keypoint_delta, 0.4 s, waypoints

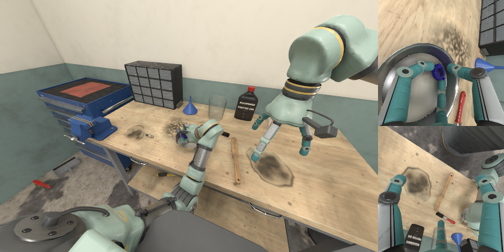R 239 264 265, 0 100 0, -92 0 38, 142, tips 0 -82 147, 71 41 147, -71 41 147. L -18 462 525, -44 64 63, -37 -76 52, 33, tips 0 23 145, 23 -11 146, -23 -11 146. Camera 1396, 0 60 80, 100 0 0

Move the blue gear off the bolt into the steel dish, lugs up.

R500500500500500500500500500 L500500500502505497498495503t500499500i495501499m505501499
